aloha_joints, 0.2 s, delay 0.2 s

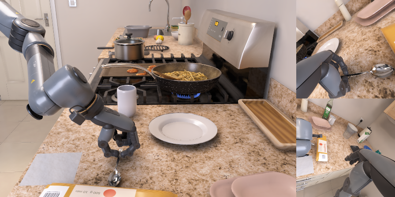R joints 83 47 -62 87 -118 79 -123, 627 -23 1154, 0 0 -100, 100 0 0, 96, tips 17 -13 122, 29 106 123, 6 107 125, -18 107 121. L joints 63 23 -62 38 32 -77 99, 753 275 924, 1 0 -100, -43 -90 -1, 0, tips 17 -35 108, 24 -52 109, 6 -44 71, -13 -41 63. Torso joints 739. Camera 1201 -97 1302, -64 67 -36, 72 69 0
[1.093, 0.403, -1.082, 0.666, 0.552, -1.349, 1.730, 0.00, 0.017, -0.035, 0.108, 0.024, -0.052, 0.109, 0.006, -0.044, 0.071, -0.013, -0.041, 0.063, 1.456, 0.820, -1.084, 1.510, -2.065, 1.380, -2.149, 1.00, 0.017, -0.013, 0.122, 0.029, 0.106, 0.123, 0.006, 0.107, 0.125, -0.018, 0.107, 0.121, 0.739]

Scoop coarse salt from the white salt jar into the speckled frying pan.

[1.045, 0.577, -1.025, 0.966, 0.528, -1.515, 1.688, 0.00, 0.018, -0.040, 0.105, 0.024, -0.047, 0.106, 0.006, -0.044, 0.069, -0.013, -0.042, 0.061, 1.457, 0.819, -1.084, 1.511, -2.066, 1.382, -2.148, 1.00, 0.017, -0.013, 0.122, 0.029, 0.106, 0.124, 0.006, 0.107, 0.125, -0.018, 0.107, 0.121, 0.739]
